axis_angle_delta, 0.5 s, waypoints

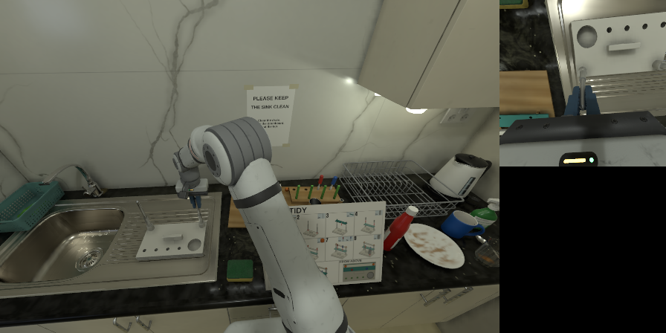R 550 315 1041, 1 1 -100, 1 100 1, 9. Base. Camera 9 143 1634, 79 -6 -60, -8 -100 0

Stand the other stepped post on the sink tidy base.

position: 0.0 0.0 0.0; rotation: 0.95 -0.05 -0.31 0.1; gripper: 2.1
base: 0.0 0.0 0.0
